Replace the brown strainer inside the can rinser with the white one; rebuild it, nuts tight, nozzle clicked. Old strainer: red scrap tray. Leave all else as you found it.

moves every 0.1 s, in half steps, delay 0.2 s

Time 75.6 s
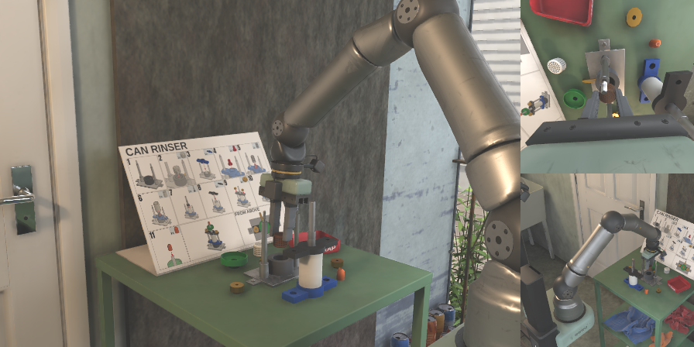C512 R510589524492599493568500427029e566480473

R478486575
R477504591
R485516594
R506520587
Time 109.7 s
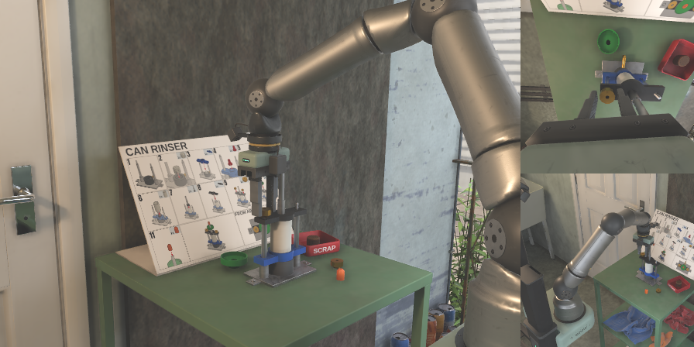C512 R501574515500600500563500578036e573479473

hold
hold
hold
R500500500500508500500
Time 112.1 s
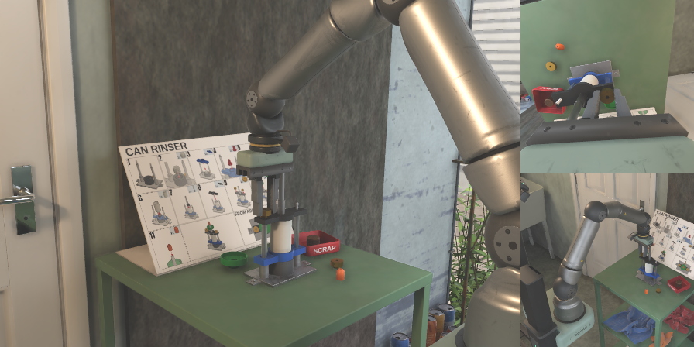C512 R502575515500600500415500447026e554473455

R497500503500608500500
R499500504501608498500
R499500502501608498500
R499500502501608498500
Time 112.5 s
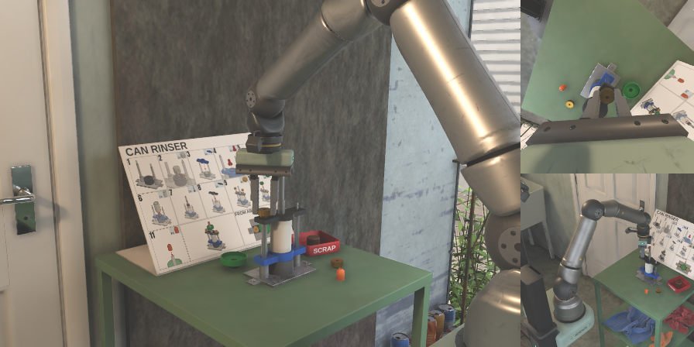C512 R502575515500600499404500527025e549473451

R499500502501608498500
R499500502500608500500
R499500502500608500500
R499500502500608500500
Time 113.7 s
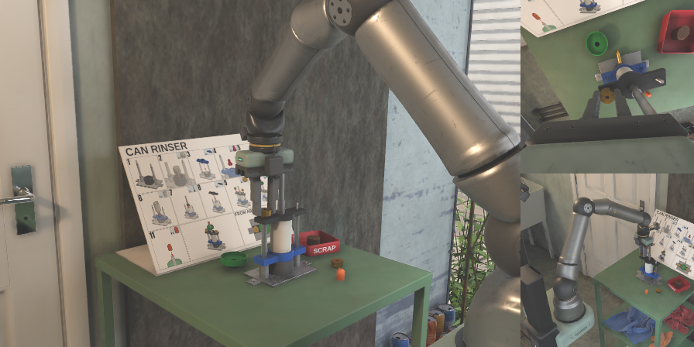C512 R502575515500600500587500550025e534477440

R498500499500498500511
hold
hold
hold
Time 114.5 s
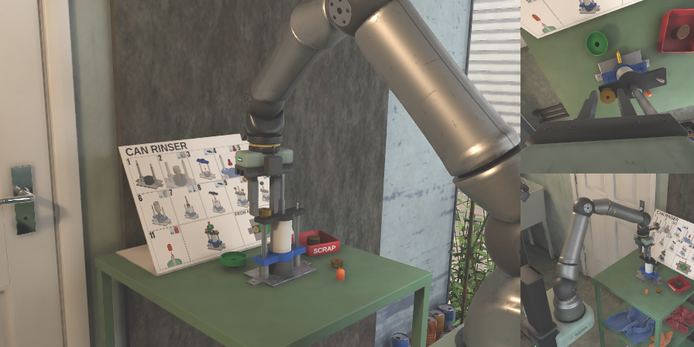C512 R502575515500600500579500561036e535477441

R500500500500396500500
R500498500500392500500
R500500500500392500500
R500500500500392500500
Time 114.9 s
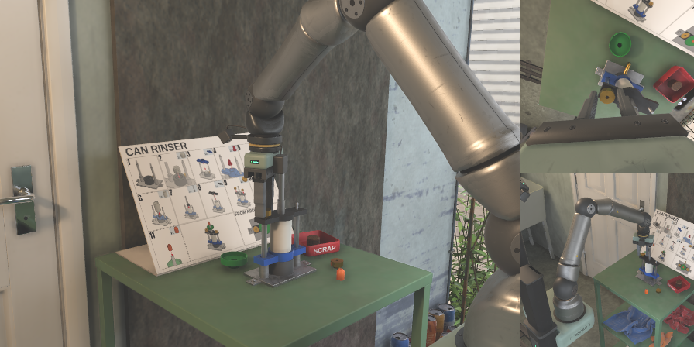C512 R501575515500600500513500599036e541475445

R500500500500392500500
R500500500500392500500
R500500500500392500500
R500500500500392500500
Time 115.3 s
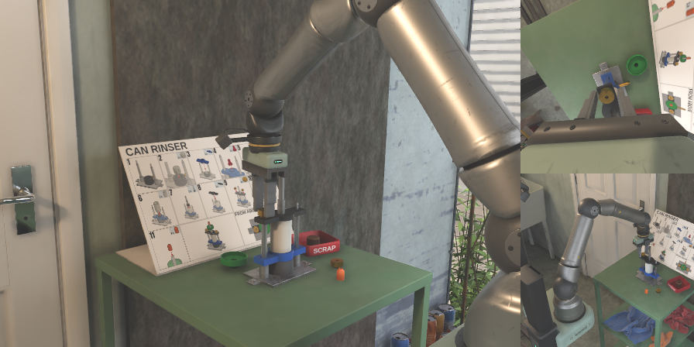C512 R501575515500600500444500583036e544474447

R502500501500392500500
R500500500500392500500
R500500500498392499500
R500500500498392499500
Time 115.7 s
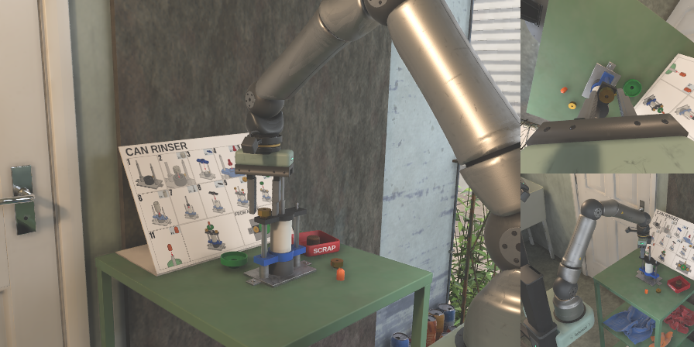C512 R502575515500600500401500514036e549473451

R500500500500392500500
R500500500500392500500
R500500500500392500500
R500500500500392500500
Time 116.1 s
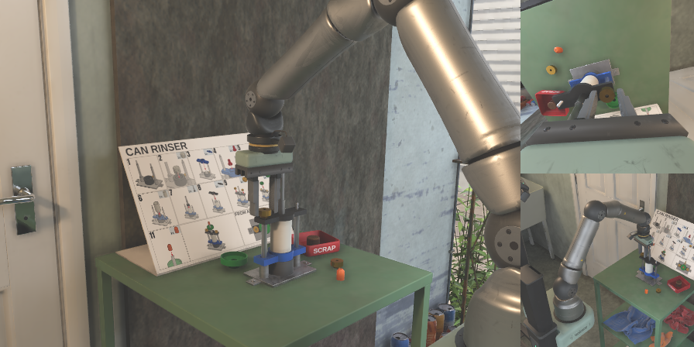C512 R501575515500600500430500428036e554473455

R501500498500392500500
R500500500500392500500
R500500500500392500500
R500500500500392500500
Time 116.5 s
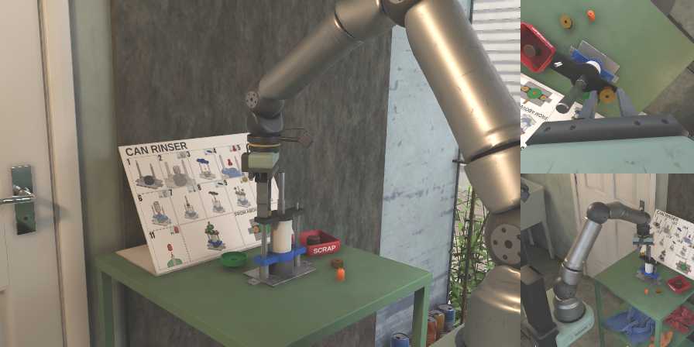C512 R501575515500600500496500400036e557473458

R500500500500394500500
R499500502500398500500
R500500500500408500500
R500500500500444500500
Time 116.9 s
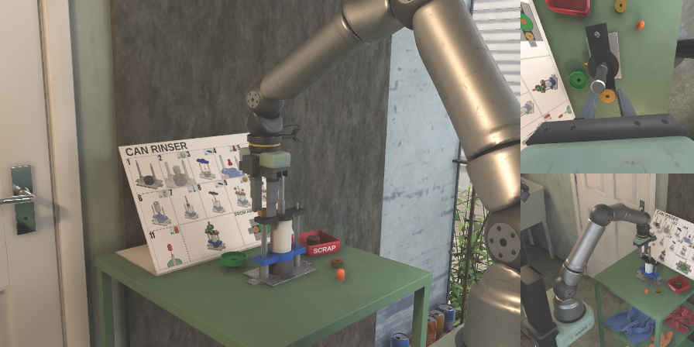C512 R501574515500600500577500436036e562474463

hold
hold
hold
R500500500500500500464
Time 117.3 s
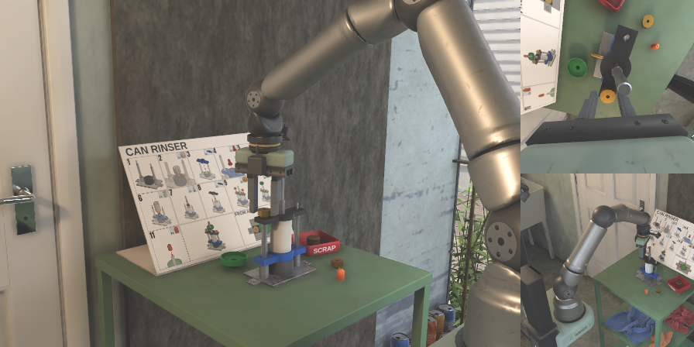C512 R501575515500600500590500457036e564474464

hold
hold
hold
R498500501500512500500
R498500501500536500500
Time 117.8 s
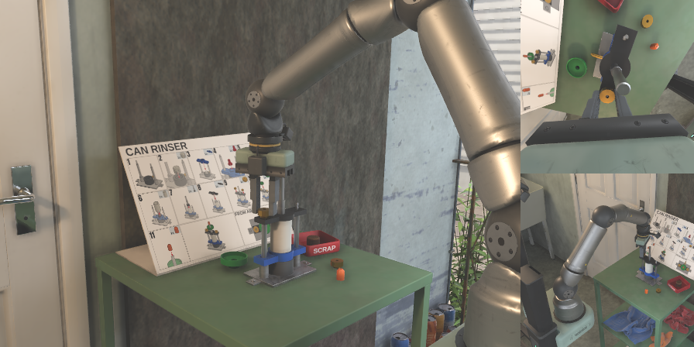C512 R502575515500600500590500457027e564474464

R498500501500562500500
R498500501500588500500
R498500501500604500500
R498500501500610500500
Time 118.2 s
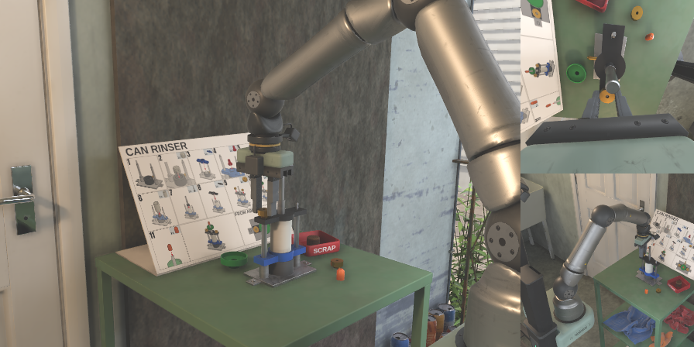C512 R502575515500600500576500435027e562474463

R499500502500610500500
R499500502500610500500
R499500502500610500500
R500500500500610500500
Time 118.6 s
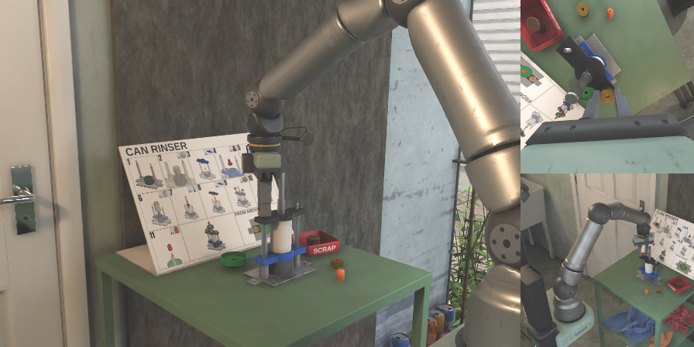C512 R502575515500600500505500400026e558473459

R500500500500608500500
R500500500500608500500
R500500500500608500500
R500500500500608500500
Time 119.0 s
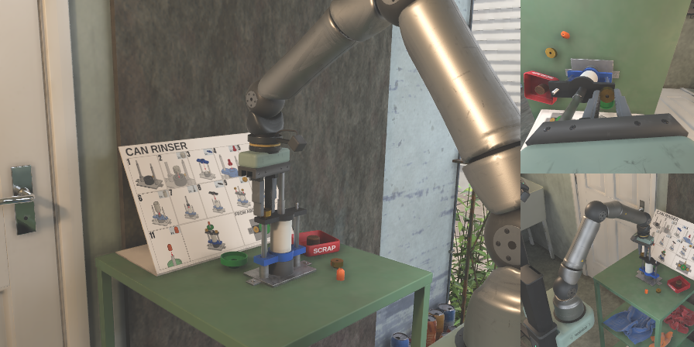C512 R502575515500600500429500429025e554473455

R500500500500608500500
R498500499500608500500
R498500499500608500500
R498500499500608500500
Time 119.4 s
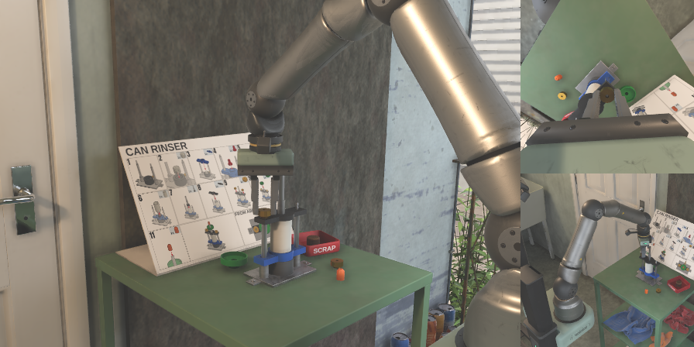C512 R502575515500600500400500505025e550473452

R498500499500608500500
R498500499500608500500
R498500499498608499500
R498500501498608499500
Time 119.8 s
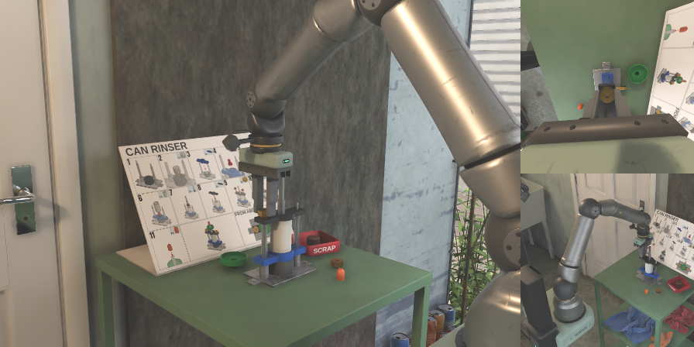C512 R502575515500600500445500583025e544474447

R498500501500596500500
R498500501500574500500
R498500501500548500500
hold
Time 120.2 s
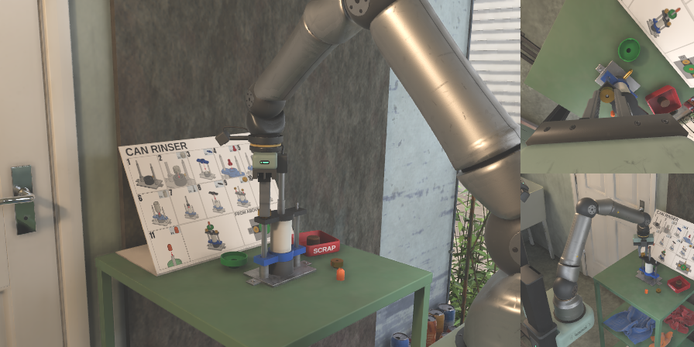C512 R502575515500600500517500599025e540475444

R498500501500506500500
hold
hold
R498500501500526500500
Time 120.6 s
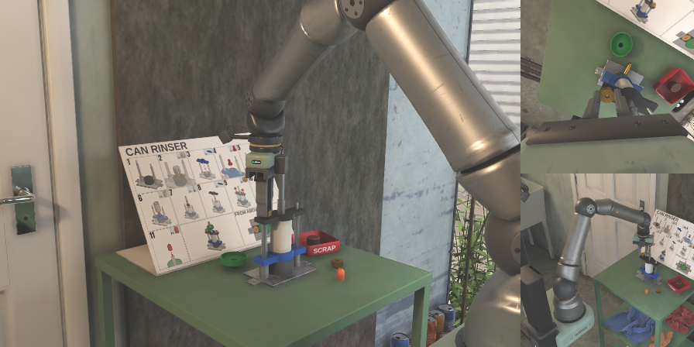C512 R502575515500600500530500595026e539475444

R498500501500552500500
R498500501500560500500
R498500501500556500500
R500500500500538500500
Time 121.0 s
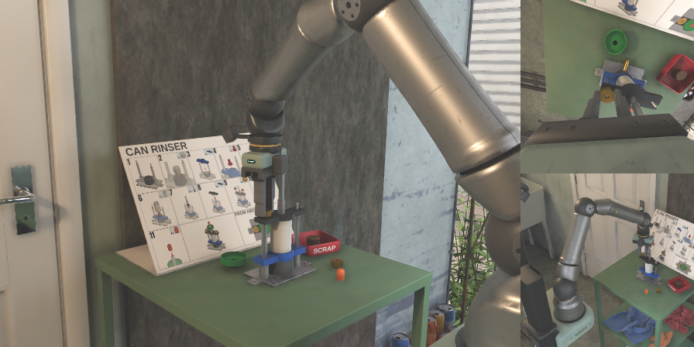C512 R502575515500600500552500586026e538476443

hold
hold
R501500498500504500510
hold
